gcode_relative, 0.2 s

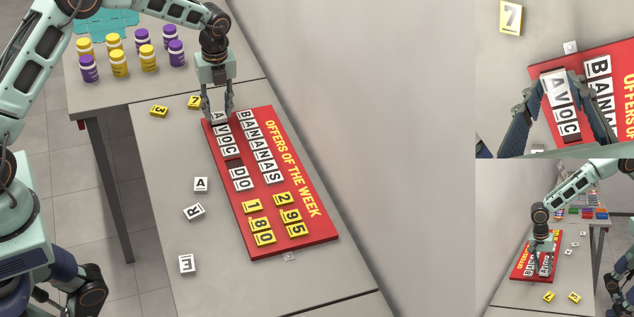R 588 213 61, 1 -1 -100, 99 -13 1, 43. Base. Camera 208 -770 1007, 28 62 -73, 91 -41 0

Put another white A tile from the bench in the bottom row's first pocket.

G91 G1 X-0.8 Y0.4 Z-4.1 A0.0 B0.0 C0.0 S34.0
